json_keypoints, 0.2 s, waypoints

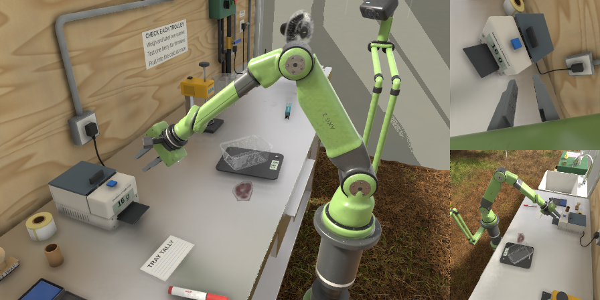R 565 109 149, 74 12 -66, 67 -15 73, 30. Camera 36 734 647, 34 -79 -50, -92 -39 -1
{"arm": {"points": [476.2, 94.5, 227.9, 548.6, 113.2, 130.7, 582.0, 105.5, 167.1]}}

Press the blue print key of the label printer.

{"arm": {"points": [510.8, 152.7, 229.2, 591.1, 158.1, 136.8, 621.4, 155.8, 176.5]}}
